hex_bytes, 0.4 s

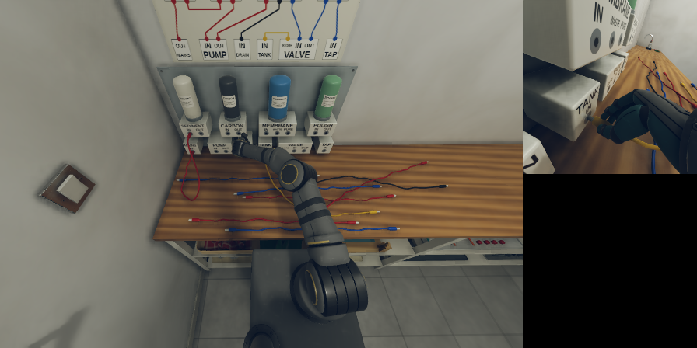R 20 652 634, 0 84 54, 100 0 0, 8, tips 14 29 104, 20 50 106, 5 51 105. Base. Head 0 52. Camera 1536, 0 79 61, 100 0 0

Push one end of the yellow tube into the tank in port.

83E7F7829800800800FFF8178747C37F97BD7E37F77B87E0800800800800800
